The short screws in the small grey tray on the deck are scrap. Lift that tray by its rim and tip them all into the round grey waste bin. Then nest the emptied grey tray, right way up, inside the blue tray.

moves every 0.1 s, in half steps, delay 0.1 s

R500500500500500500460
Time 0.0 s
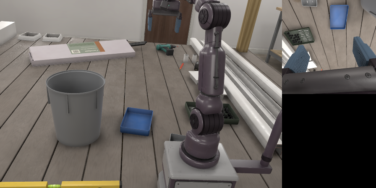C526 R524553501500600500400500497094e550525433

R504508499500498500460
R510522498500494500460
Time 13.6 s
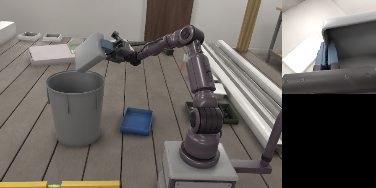C526 R466568494427459445435565539002e547550474

R545490515522500470500
R547492516522500470500
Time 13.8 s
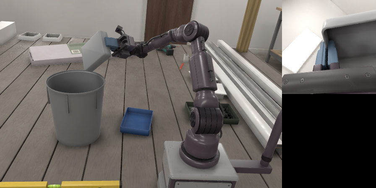C526 R470566495423473442443569545002e549545470

R550500517523500471500
R552510518523500471500
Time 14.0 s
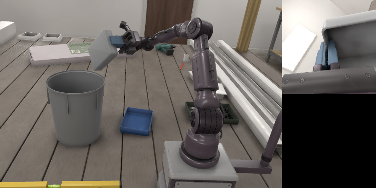C526 R475566497420487441451571551002e551542467

R553520520522500470500
R550532519522500470500
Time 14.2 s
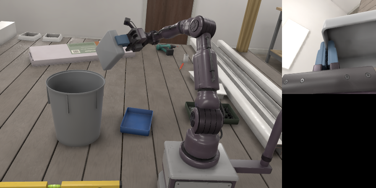C526 R481566499420501440459571557002e553540465

R545546516522500470500
R540556514522500470500
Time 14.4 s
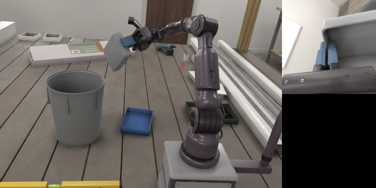C526 R486570501421516441467570563002e553539464

R535564512524500469500
R528570510524500469500
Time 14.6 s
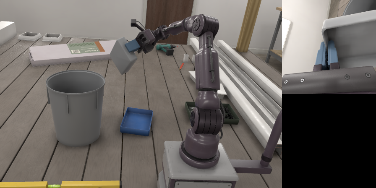C526 R491576502423529443475568569002e554539463

R523572508522500470500
R521574509522500470500
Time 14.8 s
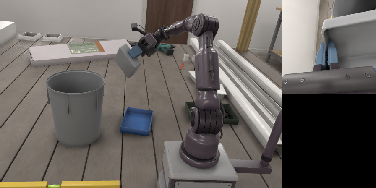C526 R494583504427543447483564575002e553538462

R518578508524500469500
R516578509524500469500
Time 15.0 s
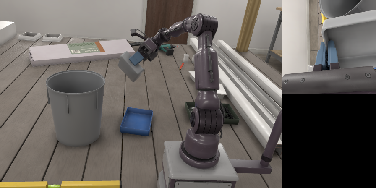C526 R496591504433555451490559580002e552538462

R516578507524500469500
R515580505522500468500
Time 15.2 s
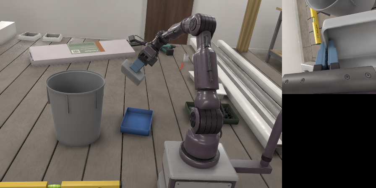C526 R498600505440567456497553585002e551538461

R513582506522500470500
R511582506524500469500
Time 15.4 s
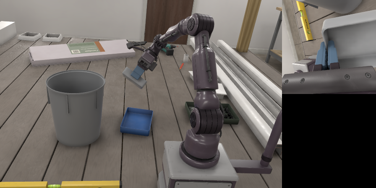C526 R500609506449577462502546589002e549538461

R509582507524500469500
R509584507524502469500
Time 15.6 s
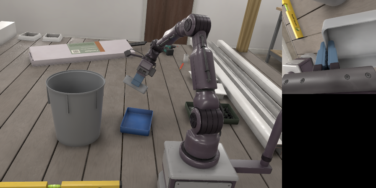C526 R501618507458585469507537593002e546538461

R509586505522502470500
R509584505522500470500
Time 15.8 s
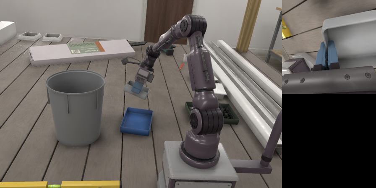C526 R502627507468592477511528595002e543539462

R509584505524500469500
R509584505524500469500
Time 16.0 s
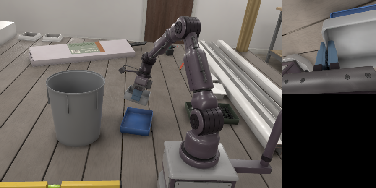C526 R503636508479597484514519597002e538541463

R506582504520500475500
R505574502514500481500
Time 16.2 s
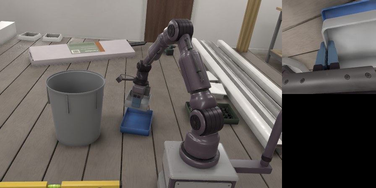C526 R504645508491599493516508598002e532544464

R503554501508500488500
R500534500
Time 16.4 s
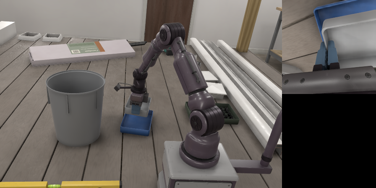C526 R504654509498600499516502599002e527548465

R500516500
R500504500
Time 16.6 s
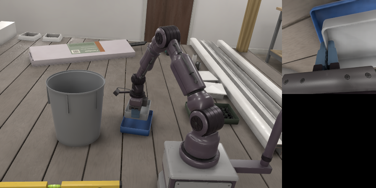C526 R504658509500600500516500599002e524550466

hold
hold
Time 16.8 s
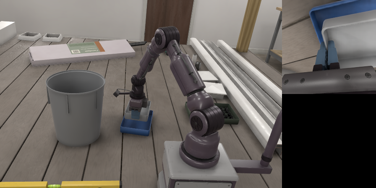C526 R505658509500600500516500599002e524551467

hold
R501516502
R503534501
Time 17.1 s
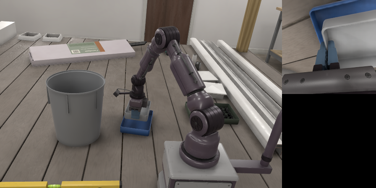C526 R504659509500600500516500599002e524551467

R503548501
R502550499
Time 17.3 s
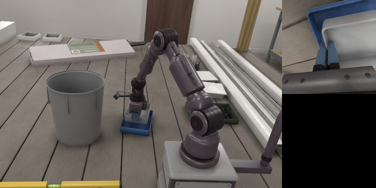C526 R505663509500600500516500599002e524553468

R502546499
R500534500
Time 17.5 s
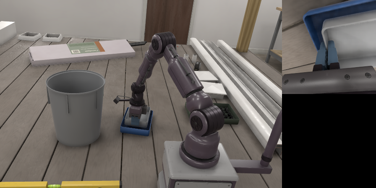C526 R505669509500600500516500599002e522557471

R500522500
R500514500
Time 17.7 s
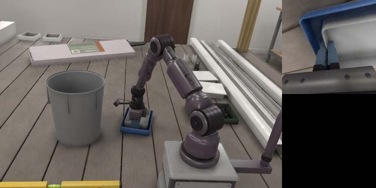C526 R505672509500600500516500599002e522559472

hold
hold
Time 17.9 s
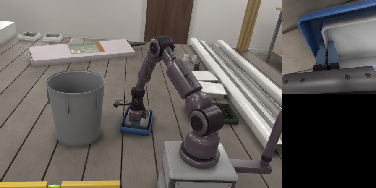C526 R505673509500600500516500599002e521561473

R500502500500500500510
hold
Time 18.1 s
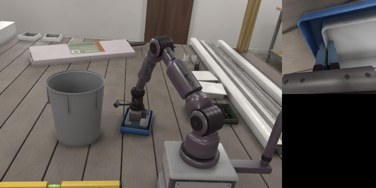C526 R505673509500600500516500599002e521561473

hold
hold
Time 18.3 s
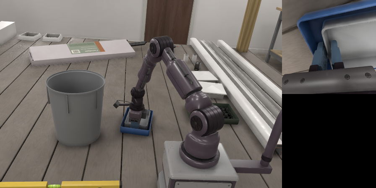C526 R505673509500600500516500599012e521561473

R500498500
R500488500
R500474500
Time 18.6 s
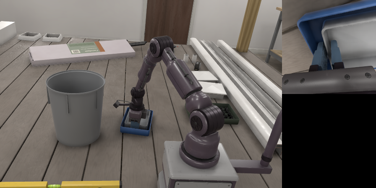C526 R505673509500600500516500599012e521561473

R500452500
R500438500
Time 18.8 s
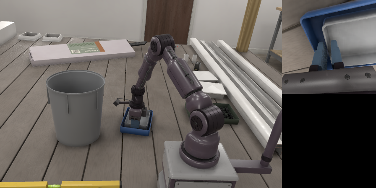C526 R505670509500600500516500599012e522559472

R500456500
hold
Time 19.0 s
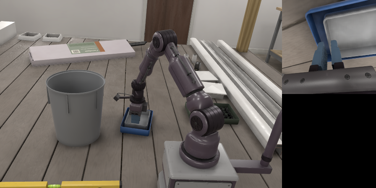C526 R505663509500600500516500599012e523554469

R500500500
hold
R500494500500500500540
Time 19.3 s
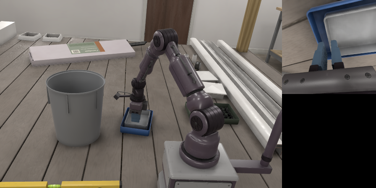C526 R505662509500600500516500599012e523553468

R500468500500500500540
R500438500500500500540
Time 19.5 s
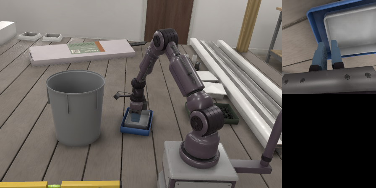C526 R505662509500600500516500599013e523553468

R500422500500500500540
R500420500500500500540
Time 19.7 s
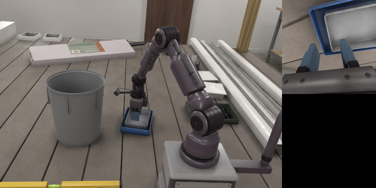C526 R505655509500600500516500599053e525549465

R500432500500500500521e521466472
R500448500e519476482
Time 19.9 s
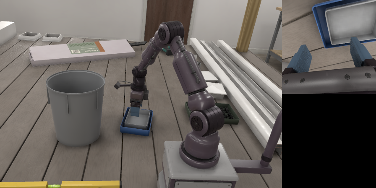C526 R505647509500600500516500599093e527544461

R500472500
hold
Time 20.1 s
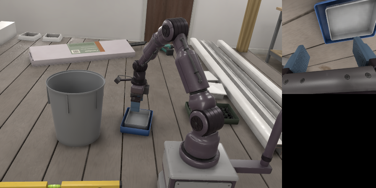C526 R505641509500600500516500599094e529541459

hold
hold
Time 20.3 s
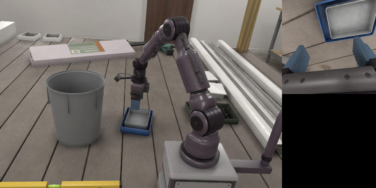C526 R505639509500600500516500599094e530541458

hold
hold
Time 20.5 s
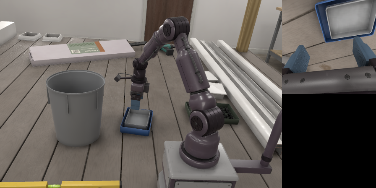C526 R505640509500600500516500599094e529541458

hold
hold
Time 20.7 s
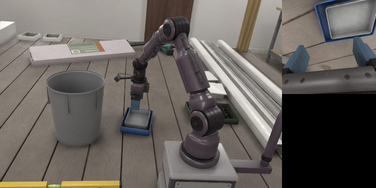C526 R505640509500600500516500599094e529541458

hold
hold
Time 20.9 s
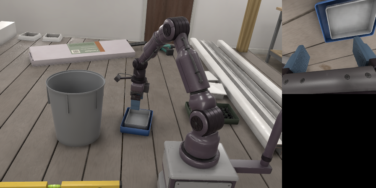C526 R505640509500600500516500599094e529541458

done
